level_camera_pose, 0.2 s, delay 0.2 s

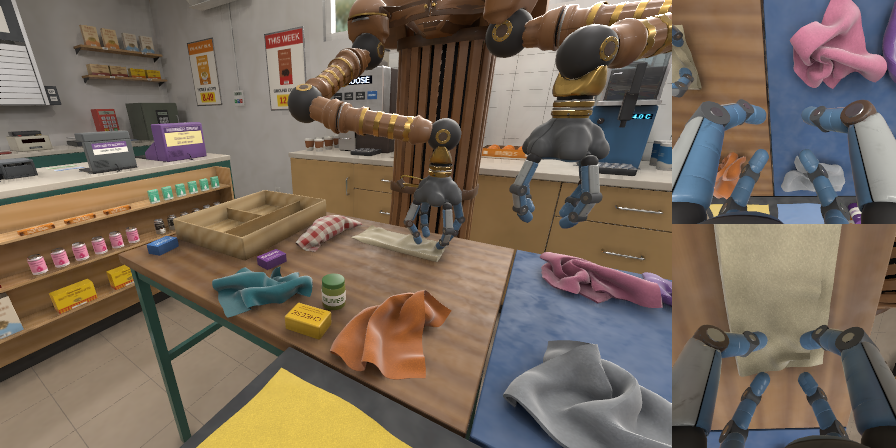R 272 350 800, 0 100 0, 99 0 16, 65, tips 0 -43 179, 42 0 179, 0 42 179, -42 0 179. L 422 202 580, 0 100 0, 98 0 19, 70, tips 0 45 179, 45 0 179, 0 -45 179, -44 0 179. Base. Camera 391, -1 36 93, 100 2 0
R568588450500600500599500516065t500500500i500500500m500500500r500500500 L605551395500600500598500519070t500500500i500500500m500500500r500500500 B500500500

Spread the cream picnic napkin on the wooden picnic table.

R569592450500600500599500517070t500498500i502500500m500503500r498500500 L605551395500600500598500519069
